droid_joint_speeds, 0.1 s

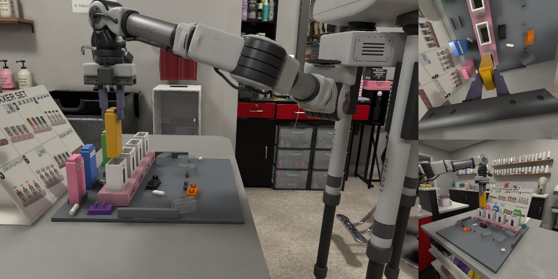R joints -52 105 79 80 76 103 61, 798 101 228, 0 0 -100, -100 3 0, 25. Torso joints 580. Base. Camera 589 871 379, -3 -96 -26, -100 3 2

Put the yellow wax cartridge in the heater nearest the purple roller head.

[-0.01, 0.03, 0.03, 0.00, -0.03, -0.02, 0.02, 0.88, -0.002, 0.000, 0.000, 0.00]
